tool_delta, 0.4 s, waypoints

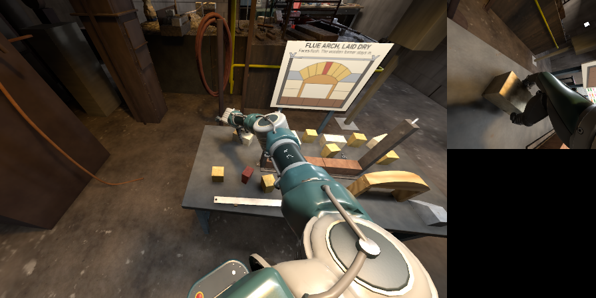R 130 634 663, 29 94 -18, 53 0 85, 58, tips 15 10 124, 24 83 125, 6 83 126, -10 40 66, -21 39 60. Base. Camera 682, 0 75 66, 100 0 0

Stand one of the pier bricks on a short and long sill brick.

R501500502500500500480t501524497i499488499m500488497r500500498l500500498
